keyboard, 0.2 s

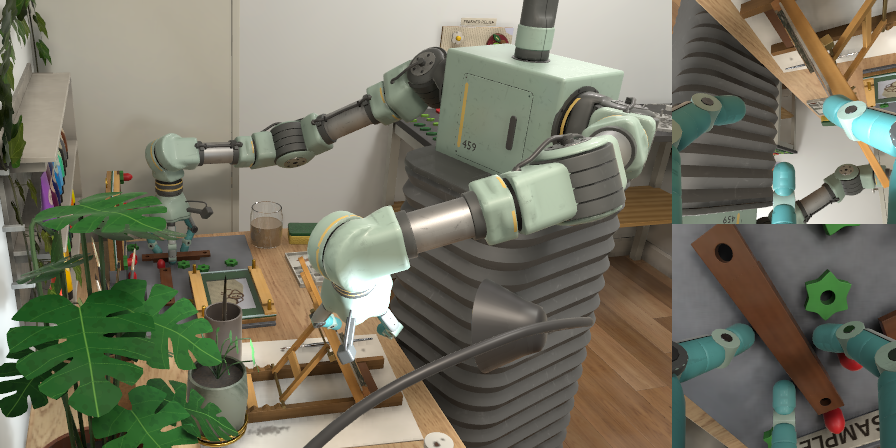R -333 740 1409, 0 100 -1, -71 -1 -71, 47, tips 0 -32 146, 27 16 146, -28 16 146. L 69 528 851, 13 75 65, -91 36 -22, 61, tips 0 39 147, 33 -19 146, -33 -19 146. Base. Camera 763, 3 42 91, 100 -6 0

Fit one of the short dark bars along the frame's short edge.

R> f1 x7 thumb 0 5 0 index -4 -2 0 middle 4 -2 -1
